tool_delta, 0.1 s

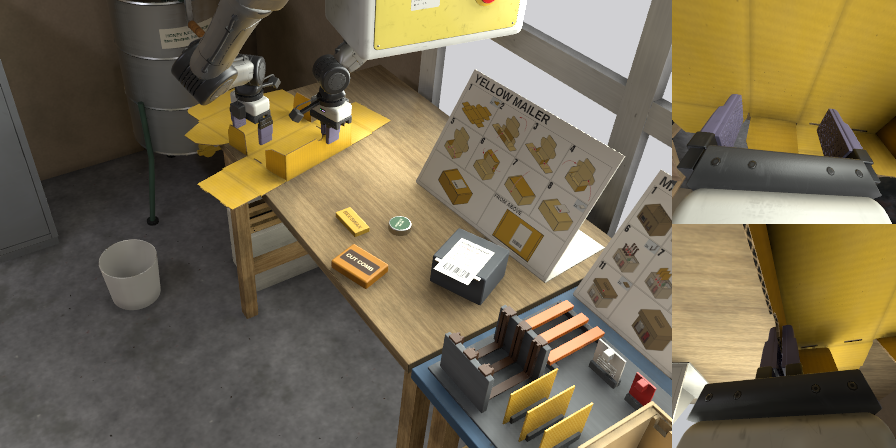R -7 995 1502, -1 100 0, -70 0 71, 2. L -209 1013 1554, 0 100 0, 71 0 -70, 93. Base. Camera 1059, 0 65 76, 100 -1 0

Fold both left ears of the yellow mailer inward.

R500498507500499500498 L493501501500500500500 B500500500
